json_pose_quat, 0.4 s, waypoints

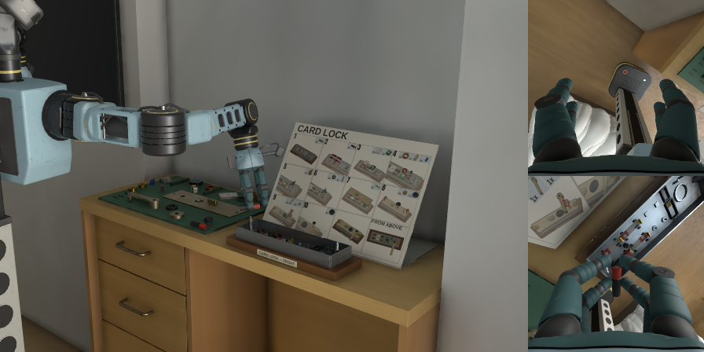R 320 -550 108, -8 -27 -96, -73 -64 24, 9, tips 19 -13 131, 19 12 130, -19 14 131, -19 -13 131. L 299 301 257, 0 0 -100, 39 -92 0, 112, tips 19 66 131, 19 -66 131, -19 -66 131, -19 66 131. Base. Camera -967 -1399 613, 81 52 -27, 54 -84 0
{"right": {"position": [0.320, -0.550, 0.108], "rotation": [0.140, 0.904, -0.403, 0.017], "gripper": 0.009, "thumb": [0.019, -0.013, 0.131], "index": [0.019, 0.012, 0.130], "middle": [-0.019, 0.014, 0.131], "ring": [-0.019, -0.013, 0.131]}, "left": {"position": [0.299, 0.301, 0.257], "rotation": [0.000, -0.980, -0.198, -0.001], "gripper": 0.112, "thumb": [0.019, 0.066, 0.131], "index": [0.019, -0.066, 0.131], "middle": [-0.019, -0.066, 0.131], "ring": [-0.019, 0.066, 0.131]}, "base": [0.000, 0.000, 0.000]}

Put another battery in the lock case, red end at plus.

{"right": {"position": [0.295, -0.630, 0.089], "rotation": [0.181, 0.698, -0.690, -0.059], "thumb": [0.019, -0.013, 0.130], "middle": [-0.019, 0.010, 0.130], "ring": [-0.019, -0.010, 0.130]}, "left": {"position": [0.299, 0.300, 0.257]}}
